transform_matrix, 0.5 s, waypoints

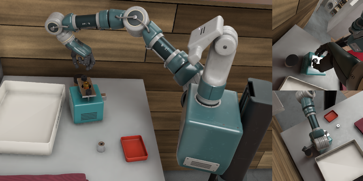R 556 -321 208, 0 1 -100, -98 -20 0, 30, tips 15 25 124, 24 69 125, 6 69 126, -10 40 66, -22 39 59. Base. Camera 183 781 953, 9 -80 -59, -98 -19 11
matrix: 0.198 -0.980 0.002 0.556 -0.980 -0.198 0.014 -0.321 -0.013 -0.005 -1.000 0.208; gripper: 0.030; thumb: 0.015 0.025 0.124; index: 0.024 0.069 0.125; middle: 0.006 0.069 0.126; ring: -0.010 0.040 0.066; little: -0.022 0.039 0.059
base: 0.000 0.000 0.000

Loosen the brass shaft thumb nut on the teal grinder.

matrix: -0.194 -0.981 -0.010 0.533 -0.981 0.193 0.010 -0.282 -0.008 0.012 -1.000 0.200; index: 0.024 0.070 0.125; middle: 0.006 0.070 0.126; little: -0.021 0.039 0.059
